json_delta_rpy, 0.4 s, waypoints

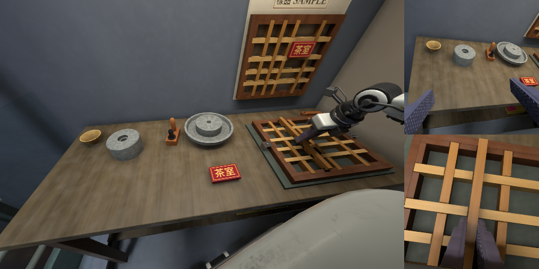R 330 -589 853, 36 -11 -93, -30 -95 0, 16. L 273 335 1132, 64 -54 -55, -39 -84 38, 128. Base. Head -26 42. Camera 145 -35 1249, 67 -32 -67, -43 -90 0

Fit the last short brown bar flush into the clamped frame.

{"right": {"position": {"x": -0.5, "y": 0.3, "z": -15.7}, "rotation": {"roll": 0.3, "pitch": 0.5, "yaw": 0.1}, "grip": 0.00}, "left": {"position": {"x": 0.4, "y": -0.7, "z": 0.0}}, "base": {"forward": -0.1, "left": 0.0, "turn_left": 0.0}}
